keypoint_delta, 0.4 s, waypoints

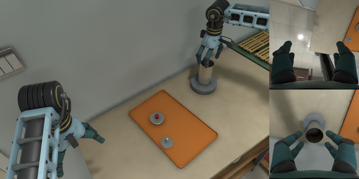R 260 618 717, 0 100 0, -74 0 -68, 60, tips 18 -38 131, 19 38 131, -19 39 131, -19 -38 131. L -208 514 259, 0 100 0, 74 0 68, 112, tips 19 66 131, 19 -66 131, -19 -66 131, -19 66 131. Camera 791, -8 74 67, 99 10 0

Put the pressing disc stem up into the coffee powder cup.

R493483490483499485517499517t500513501i500488500m500487500r500512500 L500500500500500500500500500
